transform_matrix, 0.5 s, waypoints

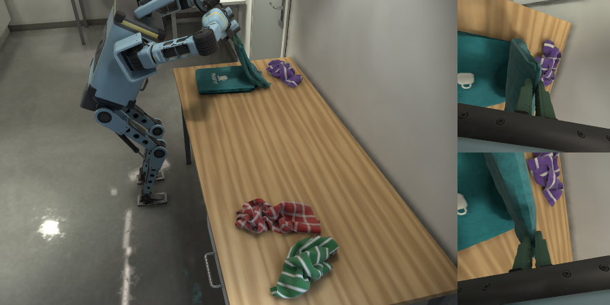R 596 -84 1050, 59 -3 -80, 80 -4 59, 7. L 605 103 1053, 59 -3 -81, 81 -5 59, 7. Base. Camera 121 -1944 1893, 17 75 -64, 98 -22 0
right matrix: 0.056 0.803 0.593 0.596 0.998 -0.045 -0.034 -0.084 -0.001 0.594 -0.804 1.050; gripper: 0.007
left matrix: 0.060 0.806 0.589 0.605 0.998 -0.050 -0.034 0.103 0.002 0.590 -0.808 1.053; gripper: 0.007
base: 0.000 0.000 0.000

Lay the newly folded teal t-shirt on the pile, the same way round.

right matrix: 0.058 0.810 0.584 0.487 0.998 -0.048 -0.032 -0.079 0.003 0.585 -0.811 0.986; gripper: 0.006
left matrix: 0.062 0.810 0.584 0.498 0.998 -0.058 -0.026 0.108 0.012 0.584 -0.812 0.989; gripper: 0.004
